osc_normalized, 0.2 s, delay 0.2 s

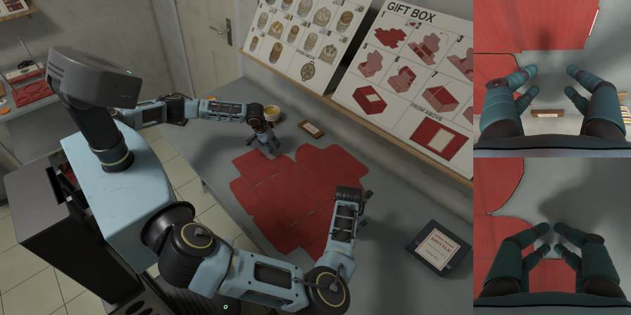R 592 -310 829, 34 -3 -94, -8 -100 0, 5, tips 19 -11 131, 19 10 131, -19 10 131, -19 -10 131. L 625 137 830, 34 -3 -94, 8 100 0, 40, tips 19 28 131, 19 -28 131, -19 -28 131, -19 28 131. Base. Camera 45 -478 1703, 36 56 -75, 80 -60 -6

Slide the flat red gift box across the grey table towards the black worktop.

[-0.002, 0.006, -0.031, 0.000, 0.000, 0.000, 0.91, 0.000, 0.000, 0.000, 0.000, 0.000, 0.000, 0.000, 0.000, 0.000, 0.000, 0.000, 0.000, -0.002, 0.003, -0.030, 0.000, 0.000, 0.000, 0.29, 0.000, 0.000, 0.000, 0.000, 0.000, 0.000, 0.000, 0.000, 0.000, 0.000, 0.000, 0.000, 0.000, 0.000, 0.000]
